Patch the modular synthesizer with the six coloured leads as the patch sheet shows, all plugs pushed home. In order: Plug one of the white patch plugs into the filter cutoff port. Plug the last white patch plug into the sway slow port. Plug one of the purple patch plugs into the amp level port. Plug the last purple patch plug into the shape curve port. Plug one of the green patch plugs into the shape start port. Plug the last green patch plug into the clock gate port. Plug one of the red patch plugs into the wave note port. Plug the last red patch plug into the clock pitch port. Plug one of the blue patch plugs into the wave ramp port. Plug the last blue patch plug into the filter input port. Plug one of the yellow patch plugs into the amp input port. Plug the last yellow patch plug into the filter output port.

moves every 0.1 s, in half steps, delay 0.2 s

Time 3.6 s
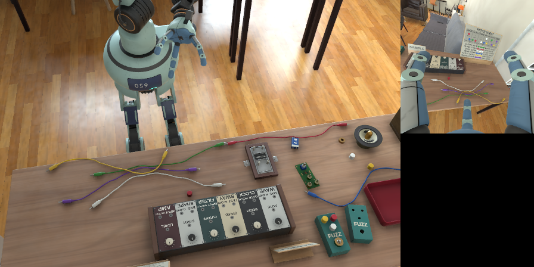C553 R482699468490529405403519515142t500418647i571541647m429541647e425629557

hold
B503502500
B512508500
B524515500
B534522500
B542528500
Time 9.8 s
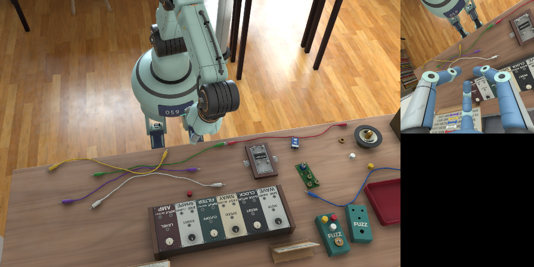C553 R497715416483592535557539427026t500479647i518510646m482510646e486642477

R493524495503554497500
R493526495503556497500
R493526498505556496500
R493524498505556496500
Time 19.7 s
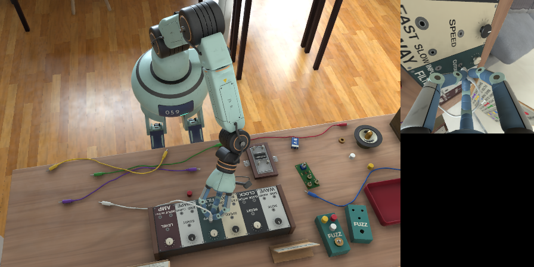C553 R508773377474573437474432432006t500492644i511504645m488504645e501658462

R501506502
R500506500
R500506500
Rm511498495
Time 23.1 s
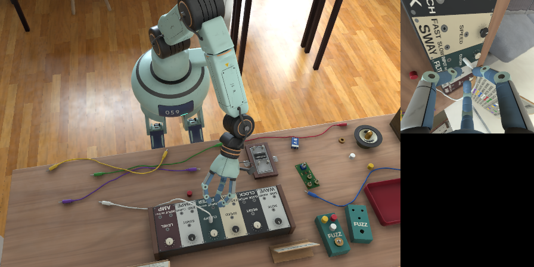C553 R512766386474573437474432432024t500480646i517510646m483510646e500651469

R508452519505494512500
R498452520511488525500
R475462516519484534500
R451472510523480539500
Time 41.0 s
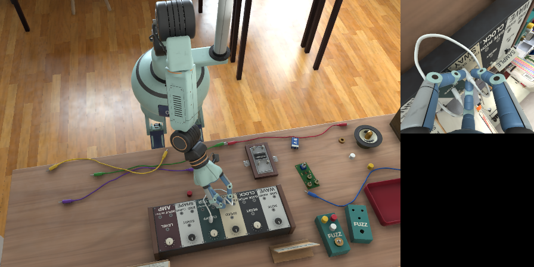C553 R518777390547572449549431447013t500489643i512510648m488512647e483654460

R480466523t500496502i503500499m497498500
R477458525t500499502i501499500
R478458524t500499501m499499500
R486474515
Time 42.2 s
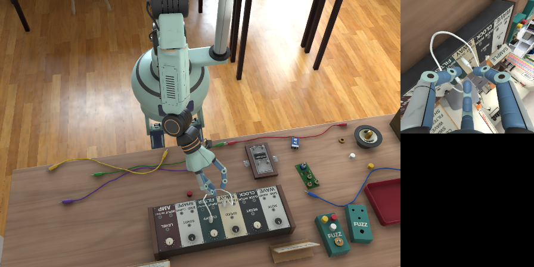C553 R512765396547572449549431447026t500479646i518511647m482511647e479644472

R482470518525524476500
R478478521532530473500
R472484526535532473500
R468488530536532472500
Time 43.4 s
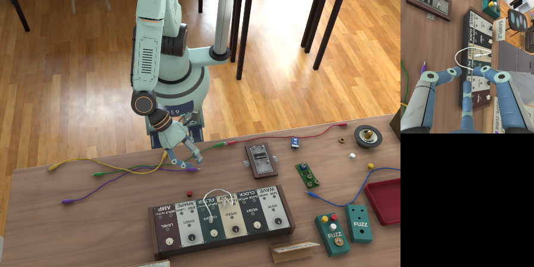C553 R494752415558574467475477406026t500479646i518511647m482511647e471636486

R460512537542530485500
R462514535544532486500
R465516533544532486500
R469518529545530488500
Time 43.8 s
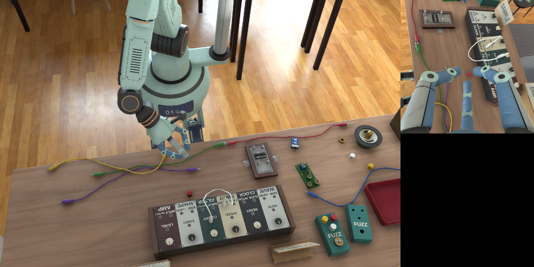C553 R485753423561575476453511413026t500479646i518511647m482511647e467637486

R477518519545530491500
R486520512546530492500
R494522505544530494500
R497524500546530495500
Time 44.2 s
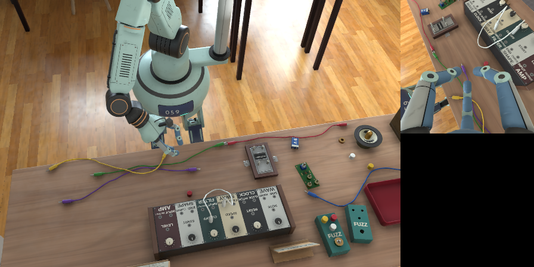C553 R479757429564576487437542435026t500479646i518511647m482511647e463639482

R502526499546530495500
R502532499544528496500
R504546499538524499500
R507558499530520501500
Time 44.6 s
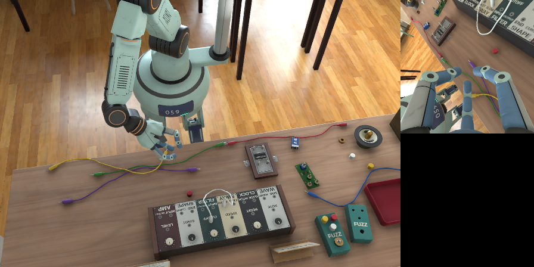C553 R478762430566575498428562469026t500479646i518511647m482511647e460643474

R514574501
R521580503503502500500
R521572503
R517552501
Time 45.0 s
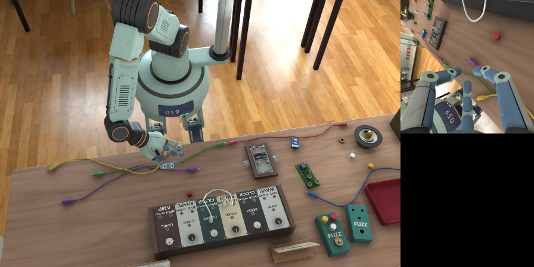C553 R480774430567574505426567494026t500479646i518511647m482511647e457652464

R510528502
R503508500
hold
R500500500
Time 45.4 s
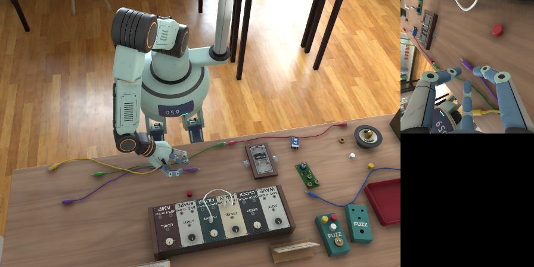C553 R483786431567574505426567494026t500479646i518511647m482511647e456660456

R503502500
R517516501
R531532502
R531534502
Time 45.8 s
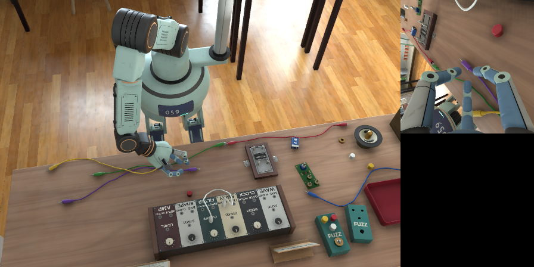C553 R484787431567574505426567494026t500479646i518511647m482511647e457660456

R523526502
R513518502
R508512501
R506508500501500502500m499501501
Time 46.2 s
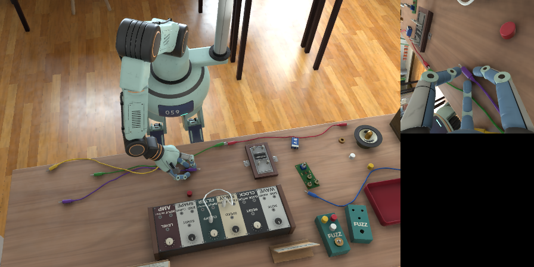C553 R490793431567574505426567494025t500479646i518510646m482510646e459664452

Rm498503501
Ri502504502
Ri503505502m498505502
R501506502t500504501i498501502m502502502
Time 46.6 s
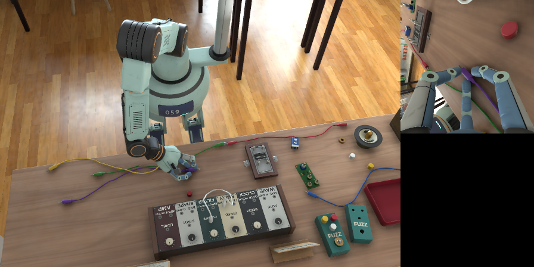C553 R490794431566575505426567494022t500479646i516507645m483508645e460665451

R501510502i497501501m502501501
R503514500t500505500i496501501m503500501
R503514500t500506500i496501501m503501502
R503514500t500506500i496503502m503503502
Rt500501499i499505501m500506501
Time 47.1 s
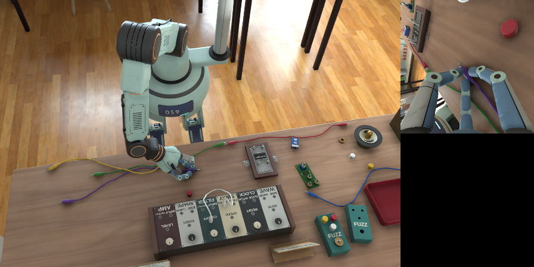C553 R490795431567574505426567494013t500484647i513503645m486503645e459665451

R504512502t500505497i496503499m504504499
Rt500506496i495503498m505503498
R503512500
hold
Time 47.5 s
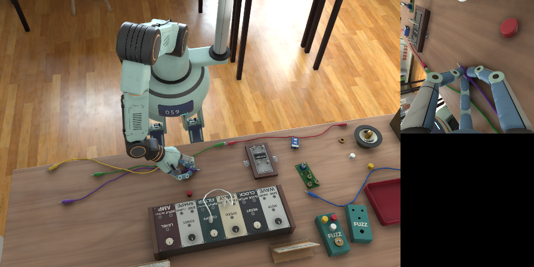C553 R490795431567574505426567494011t500484647i512501644m488501644e459666450

hold
R503488500
R503464500500496506500
R502438499496488517500i494501498m505501499
R497422497495478528500t500502499i493499497m507499497
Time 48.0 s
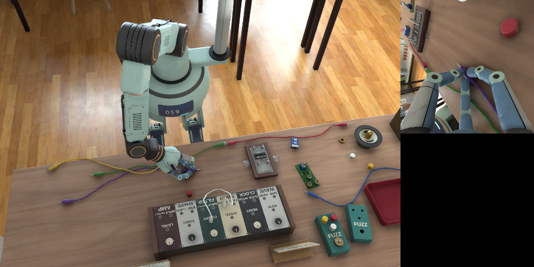C553 R490795431567574505426567494009t500487645i512503645m488503644e459665451

R489410496494472536500t500503499i492498497m508498497
R479402491491468542500t500503499i491497496m509497496
R471408488488468542500
R470420483485468541500
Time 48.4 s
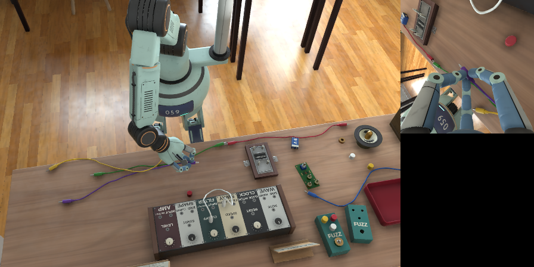C553 R489779431550586511417552481007t500491644i511504645m488505645e468650465

R477434467483468538500
R486440444480466538500
R494450419479468537500
R496458400476468536500m509498496
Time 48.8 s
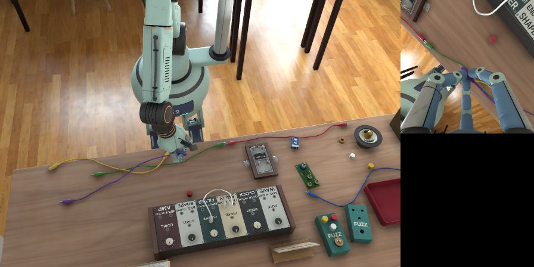C553 R483761427519598509413521456006t500491644i511504645m488504645e474638482

R497472398475468535500
R497484398470468533500
R493498393468468530500i491498495
R489508391468468527500
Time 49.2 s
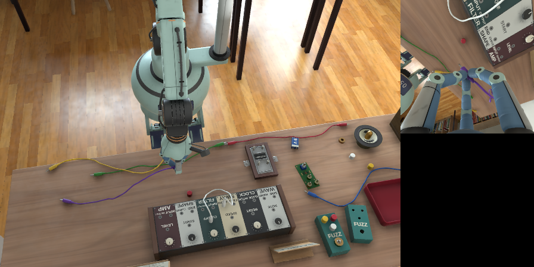C553 R480752407492599493425489435006t500491644i511504645m488504645e479639481

R487518393465468527500
R488522403463470524500
R491524431467472520500
R494524466472476516500
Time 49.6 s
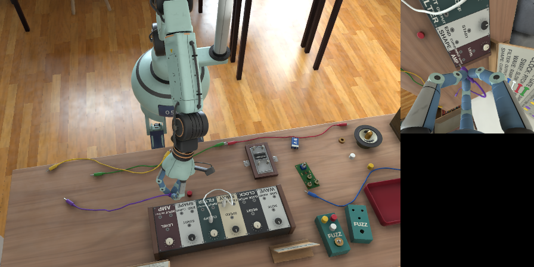C553 R477753382475591466447458426006t500491644i511504645m488504645e482644472

R497530490475480511500
R498536501481484508500i491499496
R500540503487488506500
R501542502490490503500
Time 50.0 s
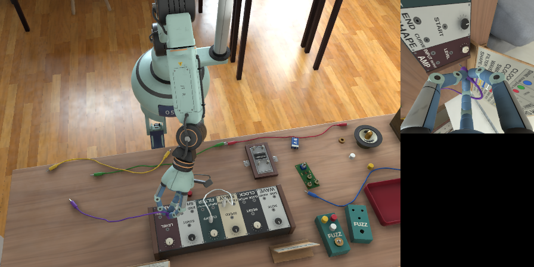C553 R476757371473578443467437430006t500491644i511504645m488504645e483648468

R500540500
R498538501
R500524500498500501500
Rm510499496
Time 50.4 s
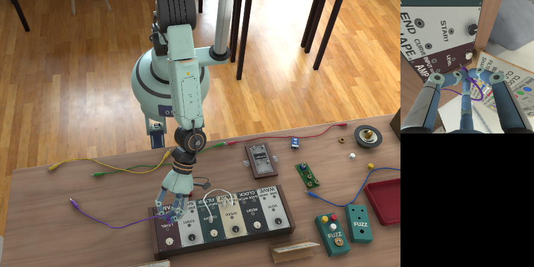C553 R476766371475572436474431433006t500492644i511504645m488504645e484651463

hold
hold
R498500501
R496508501503500503500
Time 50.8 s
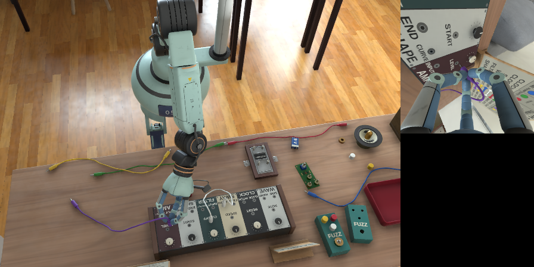C553 R476769371475572435474430433006t500492644i511504645m488505645e484653461

R492516499505500503500
R492514497
R493510495501500502500
R493508495
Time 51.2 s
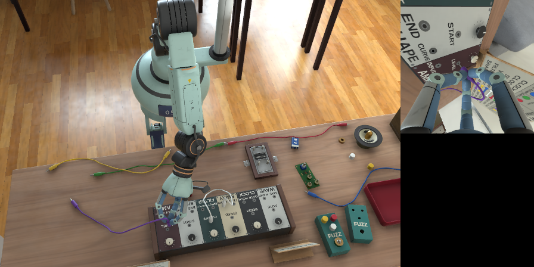C553 R475771372474573437475431432006t500492644i511504645m488505645e484654460

R492508494
R495506497
R500506500m510498495
R501506502
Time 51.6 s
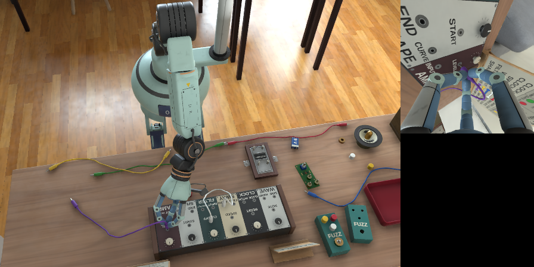C553 R474773370473573437476432431006t500492644i511504645m488505645e484656459

hold
R500504500i490499496
hold
R500502500
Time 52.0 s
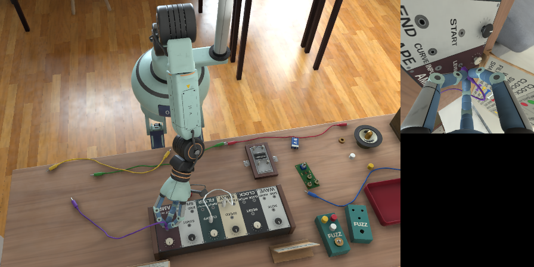C553 R474773370473573437476432431005t500492643i511504645m488505645e484656458

Ri490498495
R500502500t500502499i488497494m511497494
R500508500t500504498i485495492m514495492
R500514500m515495492
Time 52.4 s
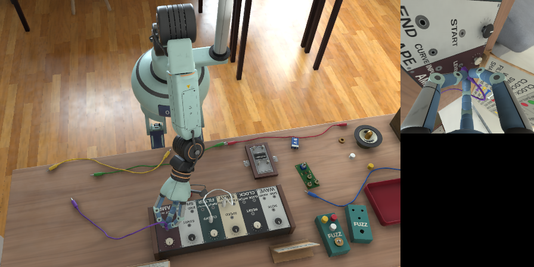C553 R474774370473573437476432431005t500492643i511505645m488505645e484656458

R500516500i485495492
R500518500
R500522500
R500524500t500501499
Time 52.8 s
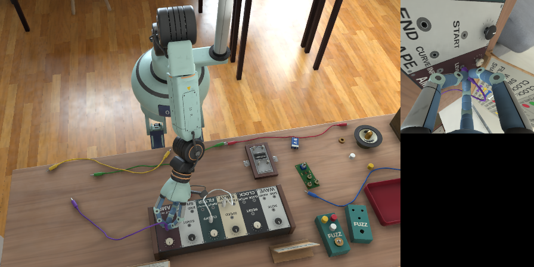C553 R474775371473573437476431432004t500494643i510505645m489505645e484657457

hold
R497516500t500502499i487493493m513493493
Ri487492492
hold
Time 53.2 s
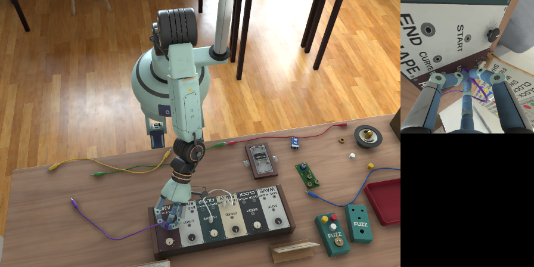C553 R474777371473572436476431432004t500495642i511506645m489506644e484658456

R499514498i490494495m510495495
R499506498t500500499i496498499m503498499
R499498498t500499500i501501500m499501500
R499496498t500496500i503502500m497502500
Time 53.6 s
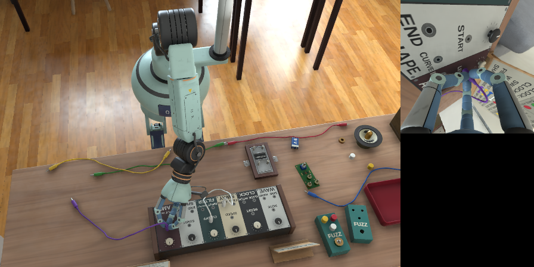C553 R474777371473572436476431432003t500496641i511506645m489506644e484659456

Rt500494501i504503500m496503500
R503494503
R505490509m499501500
R508478519t500495502i501501501m499501501
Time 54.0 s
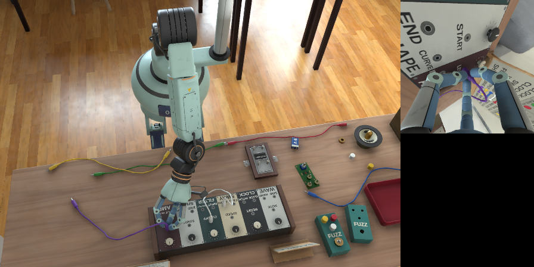C553 R474776371473573437475432431012t500491642i515508645m486507645e484658457

R511466528t500493503i502501501m498502501
R514458532t500492503i502501501m498502501
R513458531t500494503i502501501
R507474518m499501501
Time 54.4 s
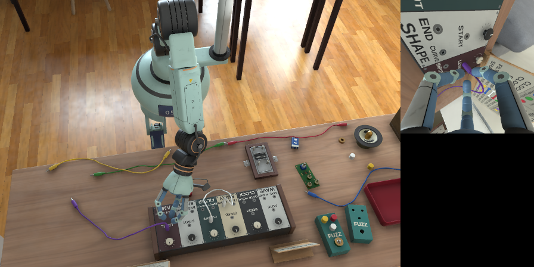C553 R476771376473573437476432431019t500484644i517509646m484509646e485654461

Rt500498501m499501501
R500500500
hold
R501496502
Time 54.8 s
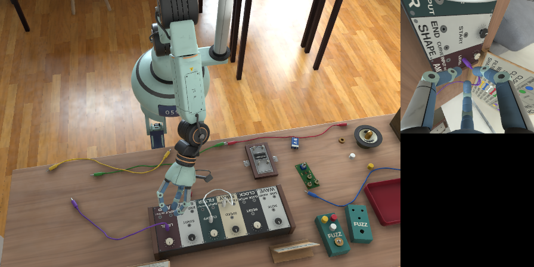C553 R478766379473573437475432431025t500479647i518510647m482511647e485649467

R506480508
R510462515502500499500
R506456519506496498500
R500458518513490497500
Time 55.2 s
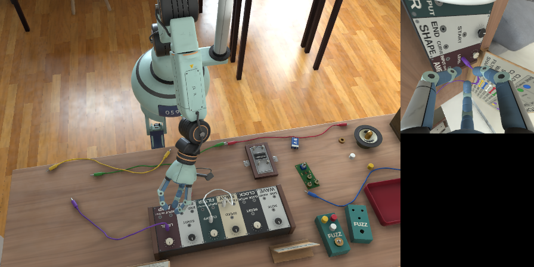C553 R479763380473573437475432431025t500479647i518510647m482511647e485648468

R492468512517488496500
R487478506519488494500
R479486503516488494500
R473488499515488495500
